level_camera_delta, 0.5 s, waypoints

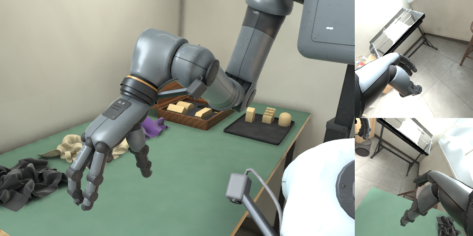R -86 268 420, 1 100 0, -71 1 -70, 96, tips 17 -13 122, 29 106 123, 6 107 125, -13 40 67. L 43 316 135, -2 100 1, 70 1 71, 40, tips 17 -18 124, 26 -75 124, 6 -75 125, -13 -40 66. Base. Camera 1224, 1 34 94, 100 -4 0

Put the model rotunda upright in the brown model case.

R501500502500500500500t500500500r500500501 L500499502500500500501t500500500i500500500m500500500r500500500 B500500376
